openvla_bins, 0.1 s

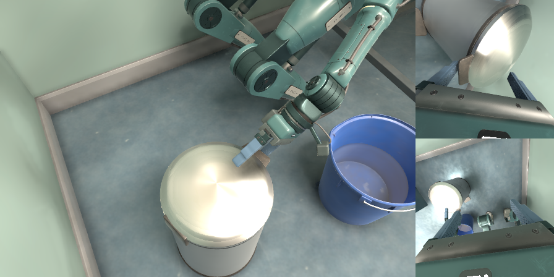R -176 -310 544, 2 54 84, -46 -74 49, 110. L 96 44 732, -65 64 40, -51 2 -86, 110. Camera 1020, -2 -54 -84

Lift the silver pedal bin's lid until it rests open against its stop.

128 128 128 128 128 128 255 128 124 122 128 128 128 255
